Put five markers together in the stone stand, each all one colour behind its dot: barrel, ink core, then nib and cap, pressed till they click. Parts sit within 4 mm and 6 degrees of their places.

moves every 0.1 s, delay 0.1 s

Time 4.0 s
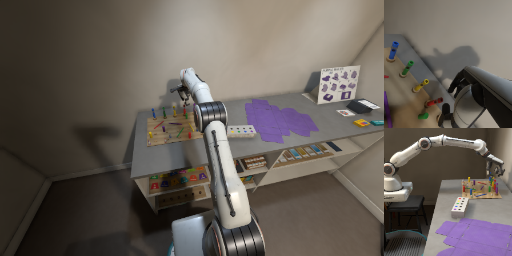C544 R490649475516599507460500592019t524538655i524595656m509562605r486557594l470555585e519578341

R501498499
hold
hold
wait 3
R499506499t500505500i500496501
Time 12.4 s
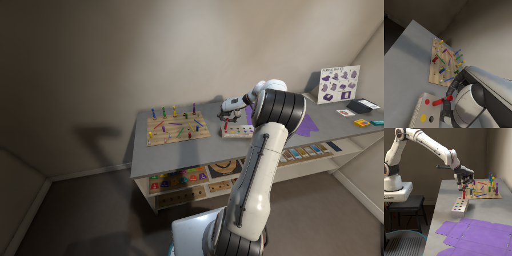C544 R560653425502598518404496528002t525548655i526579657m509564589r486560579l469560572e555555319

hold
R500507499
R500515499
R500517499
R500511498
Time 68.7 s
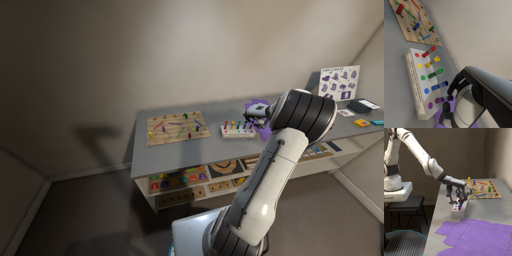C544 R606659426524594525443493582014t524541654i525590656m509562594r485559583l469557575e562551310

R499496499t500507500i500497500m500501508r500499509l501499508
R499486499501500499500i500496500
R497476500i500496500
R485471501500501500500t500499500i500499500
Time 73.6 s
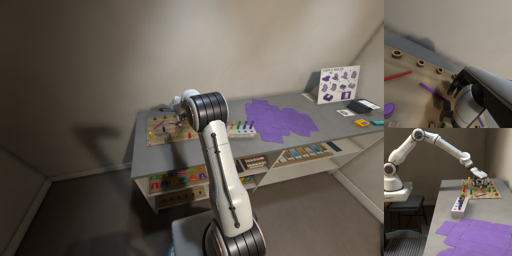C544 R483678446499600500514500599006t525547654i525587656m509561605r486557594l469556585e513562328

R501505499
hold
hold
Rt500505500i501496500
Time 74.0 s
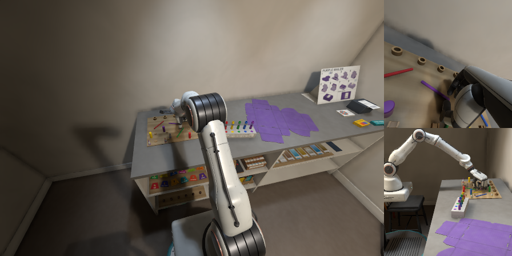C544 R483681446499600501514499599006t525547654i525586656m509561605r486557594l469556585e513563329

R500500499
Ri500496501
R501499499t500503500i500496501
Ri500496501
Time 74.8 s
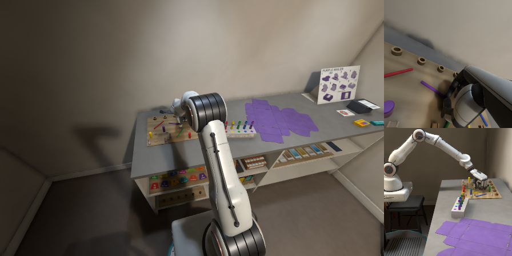C544 R483681446499600501514499599000t525554655i527577657m509561605r486557594l469556585e513563328

Rt500502498i500498498m500501498r500500498l501500498
Rm500499495r500500496l501501496
Rt501504499i501497499m500500495r500500496
R500497499m500500495r500500496l501501496
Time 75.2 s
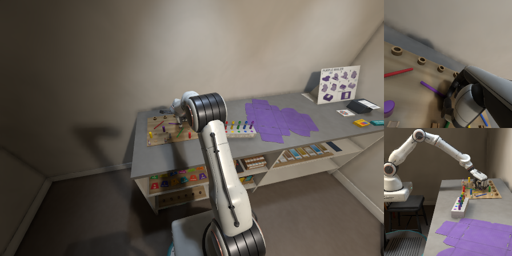C544 R483681446499600501514500599000t524554654i526577656m509561602r486557591l470556582e513563328

R500494499m500500495r500500496l501501497
R500491499t500503499i500496499m500500496r500501496l500501497
R501489499i500496498m500500496r500501496l500501497
R501486500m500500496r500501496l500501497
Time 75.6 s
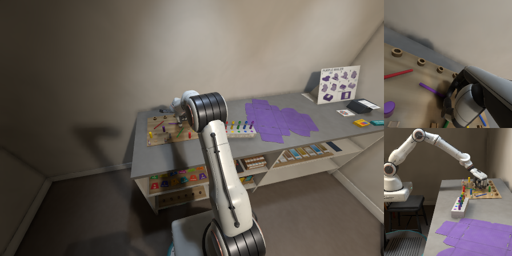C544 R483678446499600501514500599000t524554655i526577657m509561596r486558586l470558578e513562328

R501480500
R500472499t501504498m500501497r500501497l500501498
R501464499
R500462500m500502499r499502498
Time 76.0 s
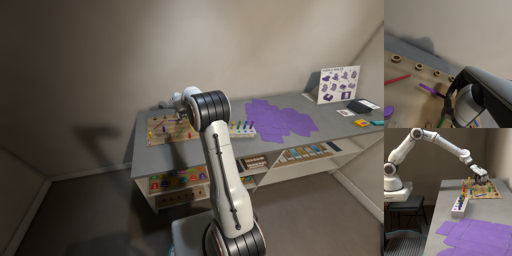C544 R483669446499600501514499599000t524554655i526577657m509562592r486559583l469559575e514559325

R501467500
R501478499
R501489499
hold
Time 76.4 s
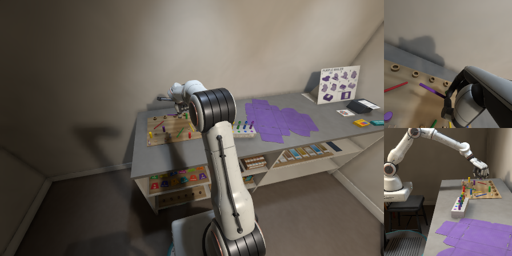C544 R483657446499600501514499599000t524555654i526577657m509564591r485560581l469559574e515555321

hold
hold
R500503508500497500500
R499508516500494500500
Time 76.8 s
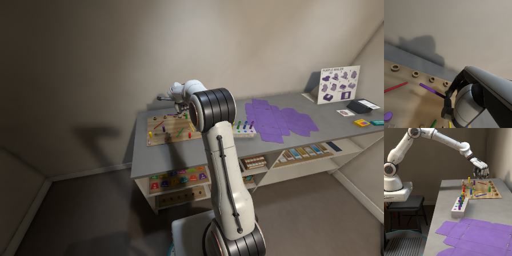C544 R483657446499600501514500599000t524555654i526577657m509564591r485560581l469559574e516555321

R499511520500489500500
R499510520501484500500
R500508519501482501500
R500508519501481501500
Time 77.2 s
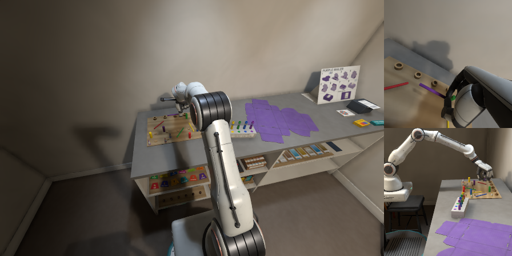C544 R482662455500600500495500600000t525555654i526577657m509564591r485560581l469559574e516561328

R500508518501481501500
R500508518501481501500
R500509519501482501500
R499511520501483501500
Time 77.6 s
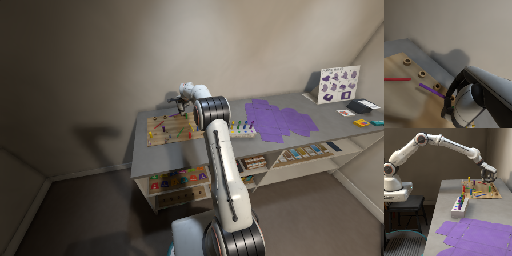C544 R482666463501600500467500594000t525555654i526577657m509564591r485560581l469559574e518569336

R499516517501488502500
R500518512501493502500
R501515506
R501510501
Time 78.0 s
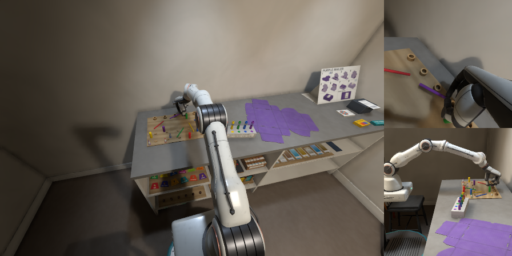C544 R481673469500600500452500588000t525555654i526577657m509564591r485560581l469559574e520581344

R500508499
R500508500
R500509499
R501509499
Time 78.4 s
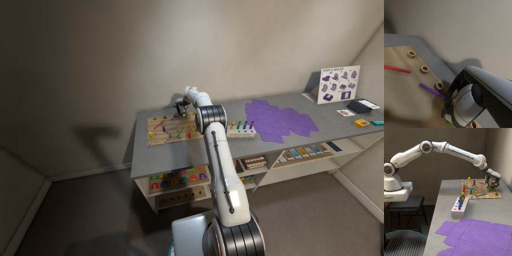C544 R481677470499600501452499588000t525555654i526577657m509564591r485560581l469559574e520583345

R501508499
R500506499
R500503499
Rt500503499i501496498
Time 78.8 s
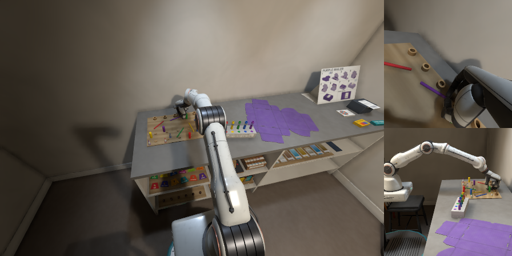C544 R481680470499600501452499588000t525554654i526577657m509564591r485560581l469559574e520585346

hold
hold
R500500499500499500500t500502499i500498499
R500500499500498500500t500500499i499500500
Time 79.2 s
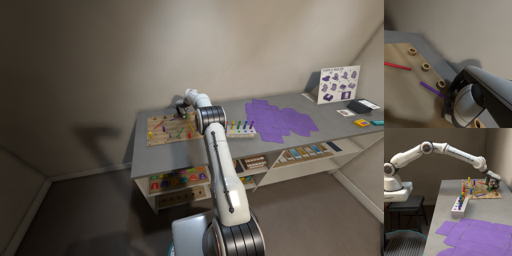C544 R481680470499600501452499588000t524554655i527577657m509564591r485560581l469559574e520585346

Rt500499500i500501500
Rt500498500i500502500
Rt500497500i499503500
Rt500497500i499504500
Rt500493500i498510500m500500503r500498503l500499502
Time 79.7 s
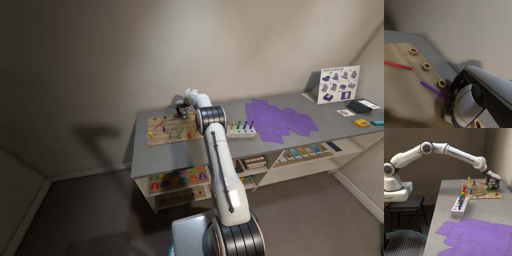C544 R481681470499600501451499587000t524552654i526578656m509564592r485560581l469559574e520585346

Rt500496500i498511501r501496505l501497507
R501494499i499510501m500497507r501496506
R501485499m499500508r500499508l500500504
R500474499500499500500i500500501m499500508r500501505l500500502
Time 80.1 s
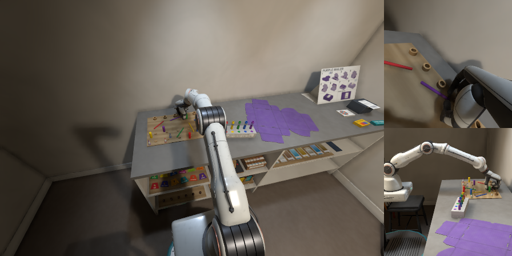C544 R481680470499600501451499587007t524547654i525589656m509563595r486556586l469556580e520585346

R500464499i500497500m500500507r500501505l500500502
R500467499500499499500i500496500m500500503
R500479499m500500502l501500502
R499492498499499500500m500500501l501499502
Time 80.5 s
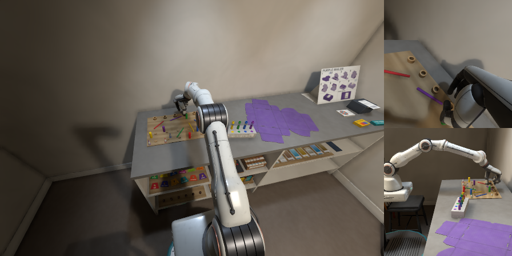C544 R481667470499600501450499587007t524547654i525589657m509562604r486557593l469556583e520581344

hold
hold
R501499499
hold
hold
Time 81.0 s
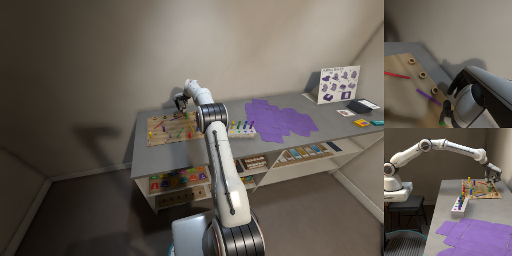C544 R481666469500600500449499586006t524547654i525588657m509562605r486557593l470555584e520581343

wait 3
R500505499
R501512499
R501519499500499500500
R501521499
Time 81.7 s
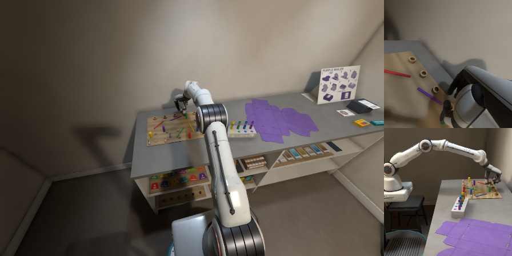C544 R481669469500600500449500586006t524547654i525588657m509562605r486557593l470555584e520581344

R500521499
R500520499
R500516499
R501510499
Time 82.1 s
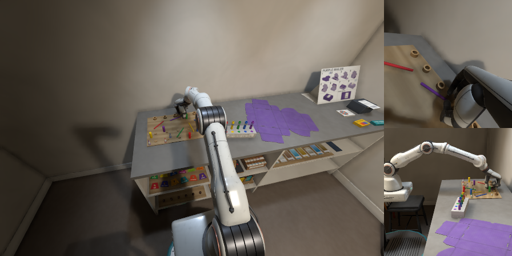C544 R481679469500600500448500586006t524547654i525588657m509562605r486557593l470555584e520585346

R501504499
Ri500499500
R500501499
Ri500499500
Rt500502500i500497500
R501500498t500504500i500495500
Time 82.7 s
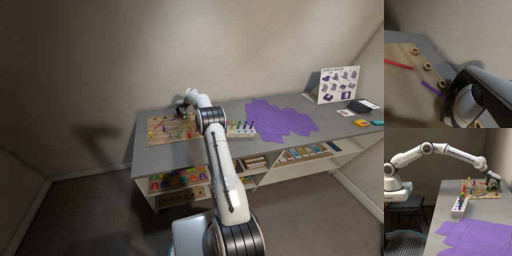C544 R481680470499600501448499586005t524547654i525587656m509562605r486557593l470555584e520586346

R501499498
Rt500503500i500495500
Rt500503500i500495500
hold
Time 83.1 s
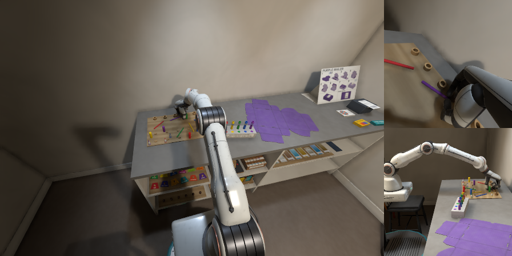C544 R481680469500600501448499586000t524551654i526582656m509562605r486557593l470555584e520586346

Rt500503500i500495500
Rt500503500i500495500
Rt500503500
R500499499t500500499i500499499
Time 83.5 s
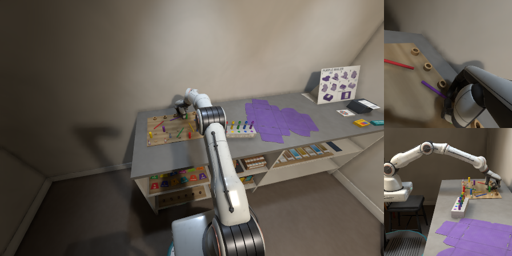C544 R481680470500600501448499586000t524554655i526577657m509562605r486557593l470555584e520586346

Rt501502498i501498498m500500497r500501497l500500498
Rt501503498i501497498m500499495r500500496l501500496
Rr500500496l501501496
R501494499m500500495r499500496l501501496
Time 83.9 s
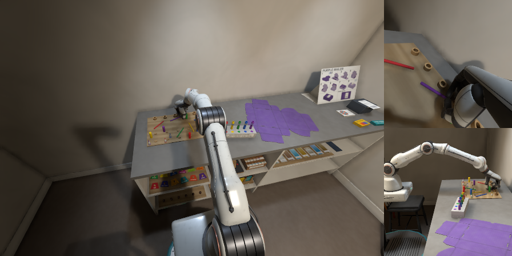C544 R481680469500600500448499586000t524554654i527577656m509561602r486557591l470556582e520586346

R501491500m500500495r499500496l501501496
R501488500r500501496
R500487499m500500496r500501496l500501497
R500479499
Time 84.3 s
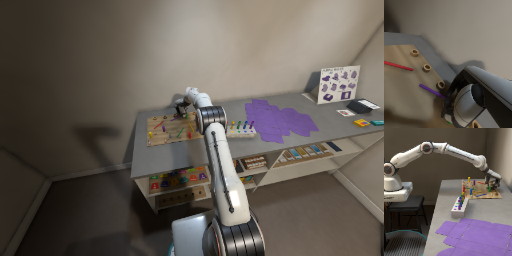C544 R481678470500600500448499586000t525554654i527577656m509561596r486557586l470557578e520585346

R500471499m500501497r499501497l500501498
R501461499
R501459496m500502498r500502498l500501498
R504467483
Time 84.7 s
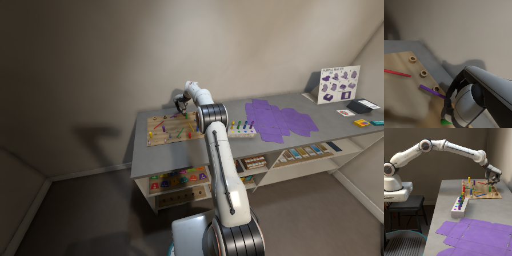C544 R481666469500600501448499586000t525554654i527577656m509562593r486558583l469558575e521581343

R506480469
R507491465
R506497469
R504500482
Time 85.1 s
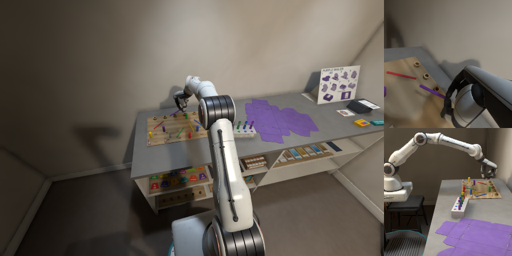C544 R483656459499600501449498586000t525554654i527577656m509563592r486560582l469559574e522567334

R502500493
hold
hold
hold
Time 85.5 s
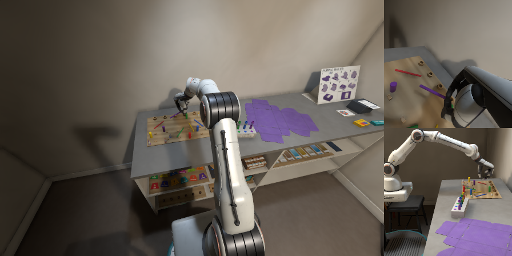C544 R484657455500600501448499586000t525554654i527577656m509563592r486560582l469559574e523563331

hold
B501497500
B502490500
R501499500 B505479500
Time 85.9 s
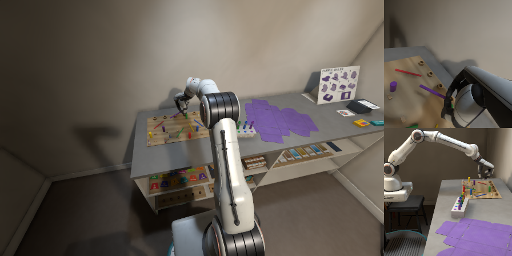C544 R484657455500600501448499586000t525554654i527577656m509563592r486560582l469559574e523563331

B507467500
B510456500
B512449500
B513443500
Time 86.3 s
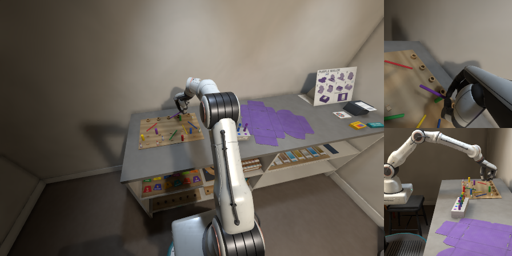C544 R484657455500600501448499586000t525554654i527577656m509563592r486560582l469559574e520563330

B514439500
B514436500
B514436500
B514437501
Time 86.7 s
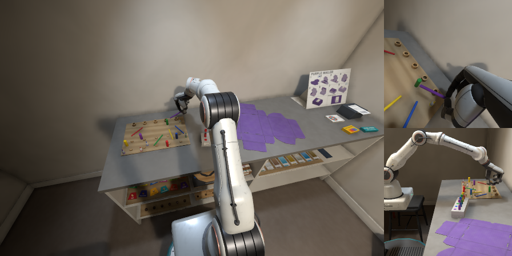C544 R484657455500600500448499586000t525554654i527577656m509563592r486560582l469559574e520563329

B513442501
B512449500
B510457500
B508467500
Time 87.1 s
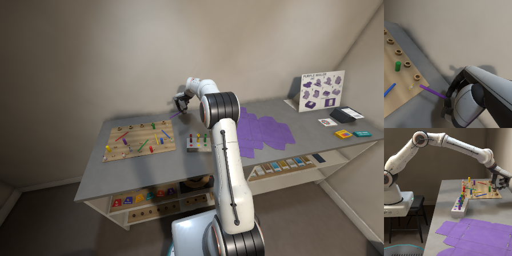C544 R483657455499600500448499586000t525554654i527577656m509563592r486560582l469559574e520563330

B505477500
B502488500
hold
hold
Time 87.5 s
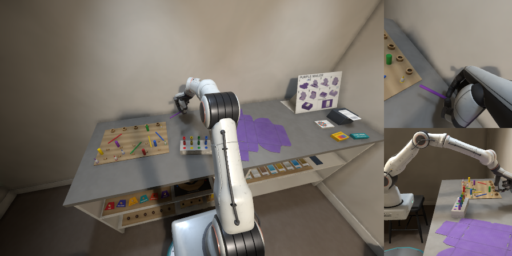C544 R483657455499600500448499586000t525554654i527577656m509563592r486560582l469559574e522563331

hold
hold
R502498498
R508494490500501500500
